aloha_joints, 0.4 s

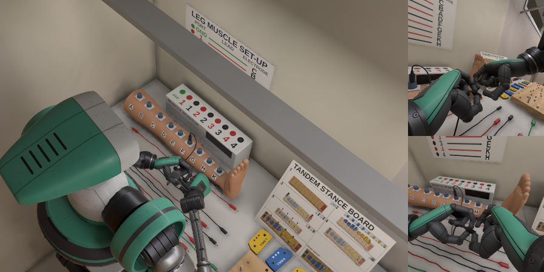R joints 3 41 -46 127 11 -50 75, 341 -7 969, 0 58 -82, 100 0 0, 8, tips 17 30 107, 18 60 109, 7 45 63, -10 42 56, -22 41 51. L joints -21 12 -12 109 90 -40 -38, 341 0 965, 3 -86 -50, -88 21 -42, 1, tips 18 -34 106, 19 -56 108, 7 -44 69, -10 -40 62, -21 -39 56. Torso joints 417. Base. Camera -256 -584 2420, 44 38 -81, 71 -70 6
[-0.364, 0.217, -0.209, 1.894, 1.566, -0.705, -0.661, 0.01, 0.018, -0.034, 0.106, 0.019, -0.056, 0.108, 0.007, -0.044, 0.069, -0.010, -0.040, 0.062, -0.021, -0.039, 0.056, 0.048, 0.722, -0.798, 2.224, 0.188, -0.868, 1.301, 0.08, 0.017, 0.030, 0.107, 0.018, 0.060, 0.109, 0.007, 0.045, 0.063, -0.010, 0.042, 0.056, -0.022, 0.041, 0.051, 0.417, 0.000, 0.000, 0.000]

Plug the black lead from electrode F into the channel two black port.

[-0.364, 0.216, -0.208, 1.894, 1.567, -0.705, -0.662, 0.00, 0.019, -0.042, 0.102, 0.021, -0.047, 0.103, 0.007, -0.044, 0.065, -0.010, -0.041, 0.058, -0.021, -0.040, 0.053, 0.051, 0.767, -0.769, 2.273, 0.235, -0.889, 1.301, 0.13, 0.017, 0.028, 0.106, 0.017, 0.066, 0.108, 0.007, 0.044, 0.073, -0.010, 0.040, 0.062, -0.021, 0.039, 0.059, 0.417, 0.000, 0.000, 0.000]
